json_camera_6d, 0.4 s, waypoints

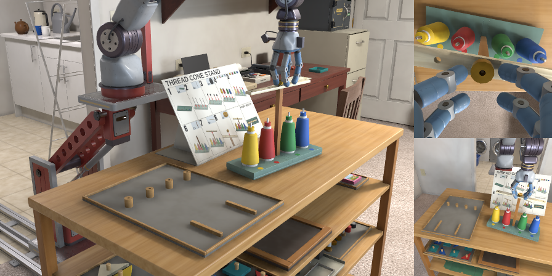R 243 -179 1424, 0 95 31, 61 -25 75, 32, tips 18 -23 146, 18 24 146, -18 24 146, -18 -24 146. Base. Camera 564, 0 -95 -32
{"arm": {"position": [0.243, -0.179, 1.424], "rotation": [-0.792, -0.191, 0.580, 0.611, -0.249, 0.752], "gripper": 0.032, "thumb": [0.018, -0.023, 0.146], "index": [0.018, 0.024, 0.146], "middle": [-0.018, 0.024, 0.146], "ring": [-0.018, -0.024, 0.146]}, "base": [0.000, 0.000, 0.000]}

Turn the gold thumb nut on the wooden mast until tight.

{"arm": {"position": [0.245, -0.185, 1.439], "rotation": [-0.963, 0.091, -0.255, -0.271, -0.302, 0.914], "gripper": 0.032, "thumb": [0.018, -0.023, 0.146], "index": [0.018, 0.024, 0.146], "middle": [-0.018, 0.024, 0.146], "ring": [-0.018, -0.024, 0.146]}, "base": [0.000, 0.000, 0.000]}
